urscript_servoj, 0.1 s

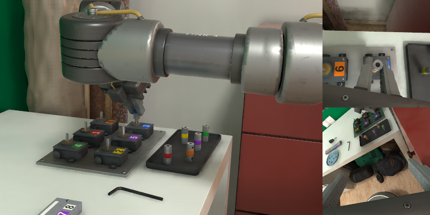R joints 97 18 -59 105 -65 17 -59, 452 78 1020, -8 81 -59, 93 -16 -34, 110. L joints 83 92 -77 86 -61 15 -111, 481 656 799, 58 -20 -79, -33 -94 -1, 14. Torso joints 513. Camera -583 426 1098, 95 15 -26, 16 -99 3
servoj([1.6960, 0.3140, -1.0245, 1.8300, -1.1273, 0.3031, -1.0322]) # right
rq_move(0) # right
servoj([1.4448, 1.6034, -1.3418, 1.5049, -1.0572, 0.2549, -1.9299]) # left
rq_move(222) # left
set_torso([0.513])

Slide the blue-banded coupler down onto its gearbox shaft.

servoj([1.6964, 0.3112, -1.0265, 1.8253, -1.1274, 0.3034, -1.0345]) # right
servoj([1.4307, 1.6009, -1.3536, 1.5005, -1.0379, 0.2580, -1.9293]) # left
rq_move(255) # left
